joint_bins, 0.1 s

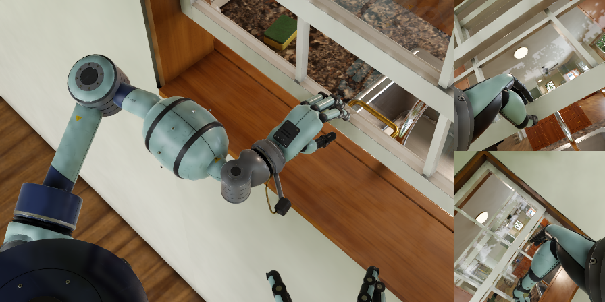R joints 136 66 -41 133 -92 99 -32, 275 -224 1597, 69 72 -3, 73 -69 1, 96, tips 15 -12 123, 21 106 124, 4 106 125, -13 107 122. L joints 115 29 -97 119 19 -85 100, 603 32 1354, 81 -8 -58, -58 -3 -81, 31, tips 15 -25 124, 21 -70 126, 4 -72 126, -13 -70 122. Torso joints 485. Camera -43 -456 2415, 36 45 -82, 73 -68 -5

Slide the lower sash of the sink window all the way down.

128 128 128 128 128 128 128 255 128 128 128 128 128 128 128 128 128 128 128 128 121 127 122 130 117 125 134 40 128 128 128 127 129 128 128 128 128 128 128 128 128
